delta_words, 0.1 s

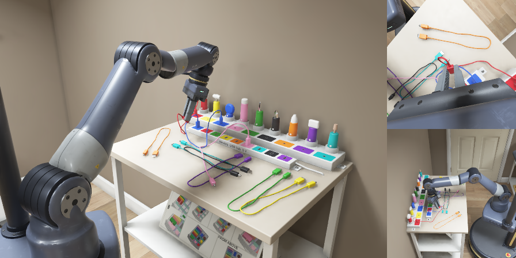R -25 388 1089, -30 95 -11, -33 0 95, 15. Base. Camera 481, 0 37 93, 100 0 0

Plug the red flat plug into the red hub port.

R right 10 away 7 tipnear 1 cw 9 tipleft 5 close 15 B500500500
